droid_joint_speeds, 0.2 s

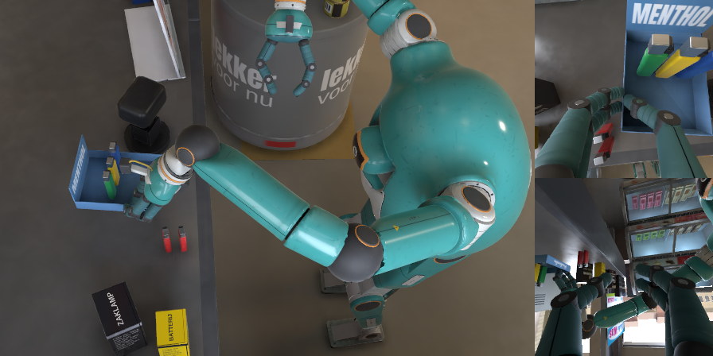R joints 114 76 -54 115 132 -60 -98, 367 -23 193, 9 77 -63, -99 14 3, 32, tips 0 -25 145, 12 24 147, -12 24 147. L joints 127 57 -90 71 -83 74 -56, 663 174 109, 51 -5 -86, -14 -99 -3, 0, tips 0 7 145, 12 -7 146, -12 -7 146. Torso joints 460. Camera 543 754 1163, -11 -51 -86, -99 10 7

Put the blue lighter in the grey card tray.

[0.00, 0.00, 0.00, 0.00, 0.00, 0.00, 0.00, 0.74, 0.000, 0.000, 0.000, 0.000, 0.000, 0.000, 0.000, 0.000, 0.000, -0.16, -0.34, 0.02, -0.67, 0.01, -0.08, -0.36, 1.00, 0.000, 0.000, 0.000, 0.000, 0.000, 0.000, 0.000, 0.000, 0.000, 0.000]
